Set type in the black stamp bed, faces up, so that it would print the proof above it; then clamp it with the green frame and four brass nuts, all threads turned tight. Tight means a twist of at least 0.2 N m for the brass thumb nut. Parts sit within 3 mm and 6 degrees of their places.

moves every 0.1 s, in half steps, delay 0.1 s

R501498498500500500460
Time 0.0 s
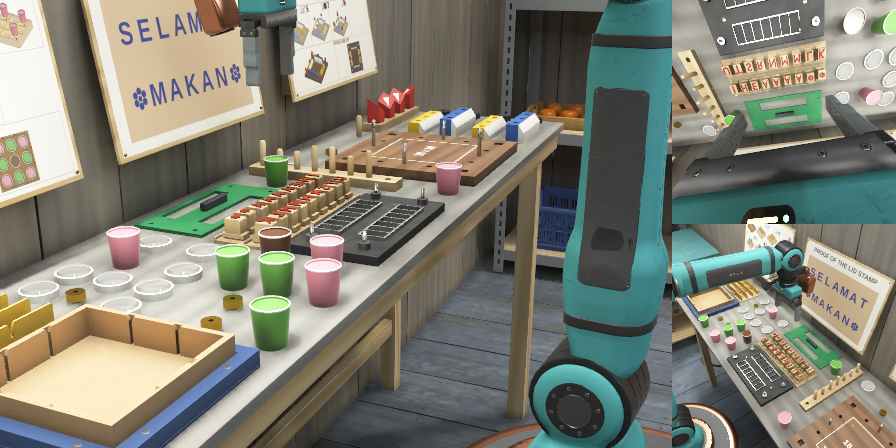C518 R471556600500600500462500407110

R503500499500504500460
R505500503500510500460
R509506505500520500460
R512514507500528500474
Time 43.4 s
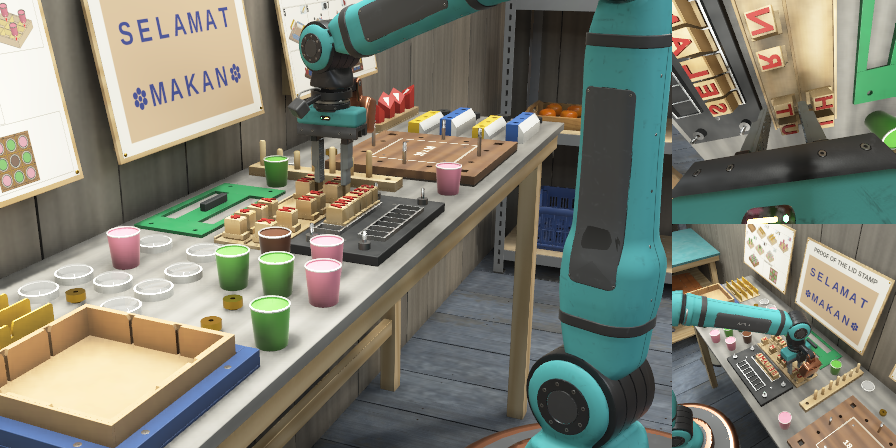C518 R494607622500600500410500543039

hold
R501506498
hold
R501498498500500500479
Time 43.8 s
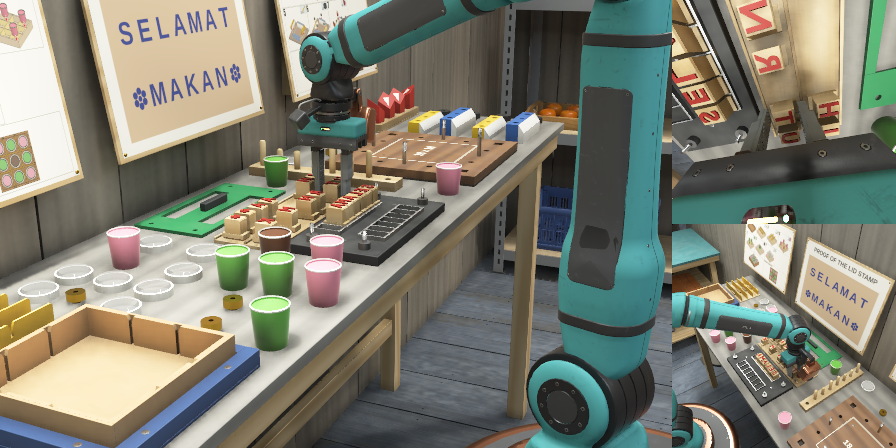C518 R494610622500600500410500543039

hold
hold
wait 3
R501484498
R501468498
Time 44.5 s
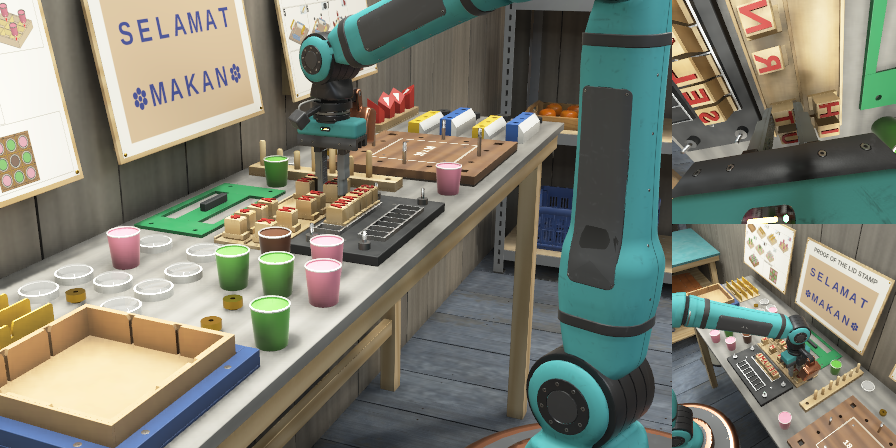C518 R494610622500600500410500543027

R501444498
R501430494
R500436463
R500452429
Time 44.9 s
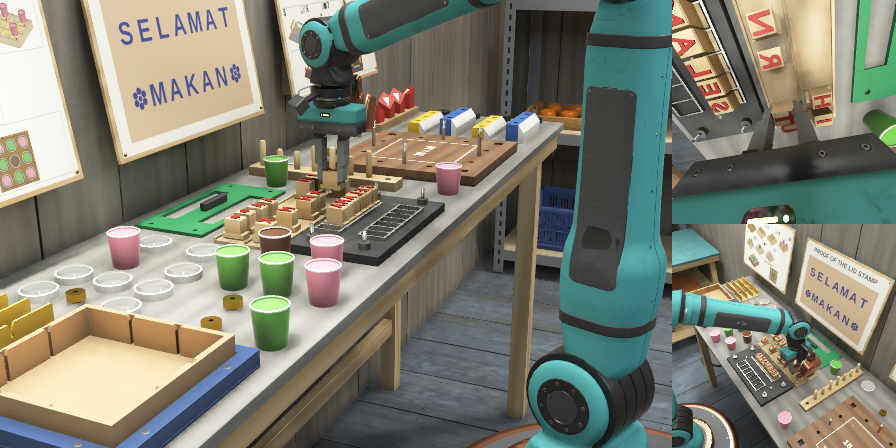C518 R494600622500600500410500544027

R499470399
R501478384
R499484378
R499488378
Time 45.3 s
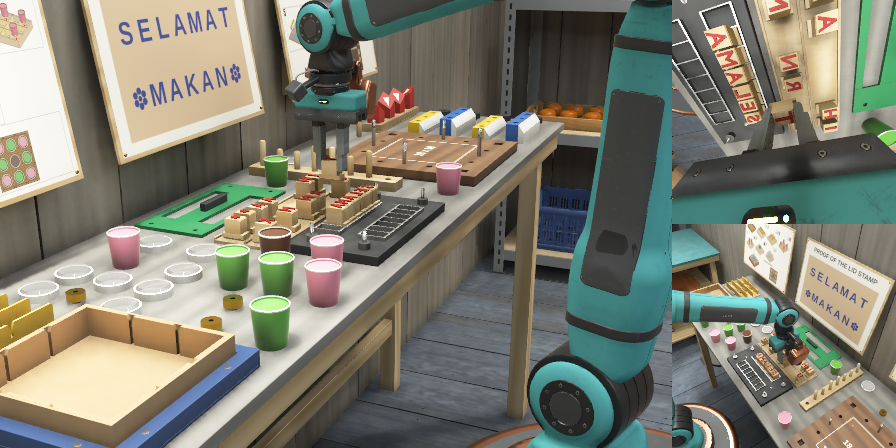C518 R494595605500600501410500544027

R499492378
R500494381
R500500397
R499506419
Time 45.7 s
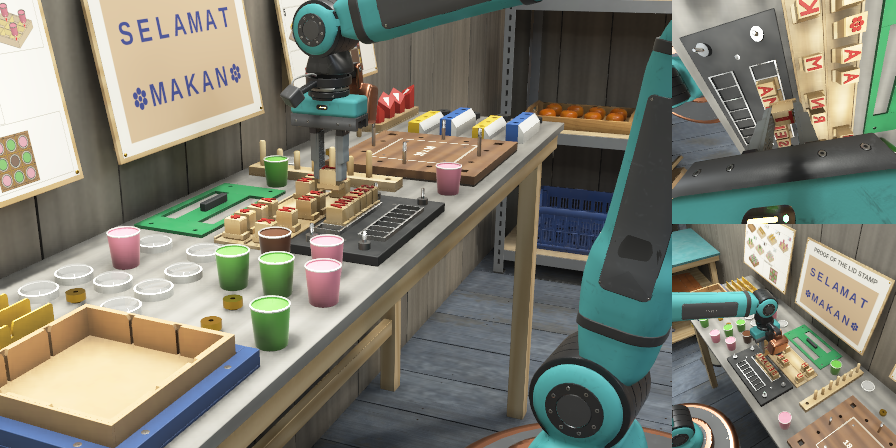C518 R493594584500600501410500544027

R499514452
R499518477
R501516494
hold
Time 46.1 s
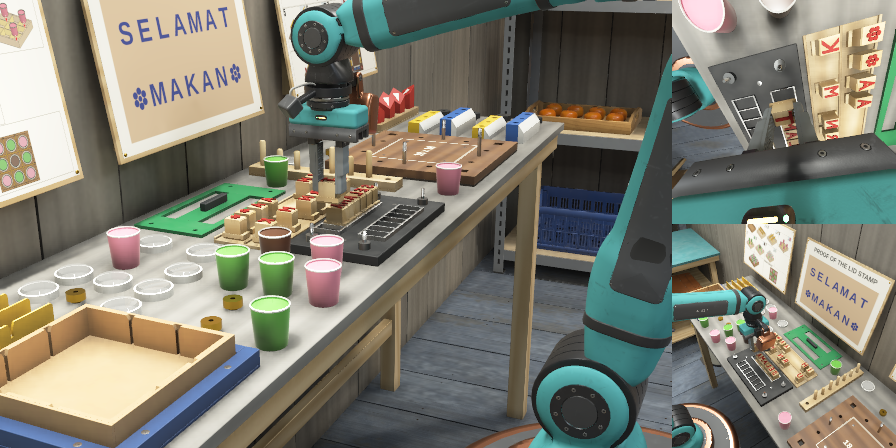C518 R493596576500600500410500543027

hold
hold
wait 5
R502520501499500502500
R502540501
